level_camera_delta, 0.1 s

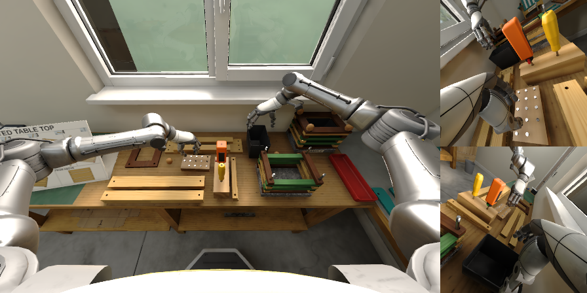R 210 495 570, 0 100 0, -100 0 0, 104, tips 9 -10 133, 25 112 135, 7 113 135, -11 113 132. L -148 575 458, 0 100 0, -92 0 -40, 36, tips 14 -25 134, 25 -76 135, 6 -77 135, -11 -77 131. Base. Head 0 49. Camera 674, 0 75 66, 100 0 0

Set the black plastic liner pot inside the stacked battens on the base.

R500506500500500500499t500500500i500500500m500501500r500500500 L500500500500500500501t500500500i500500500m500500500r500500500 B500500500 E499500
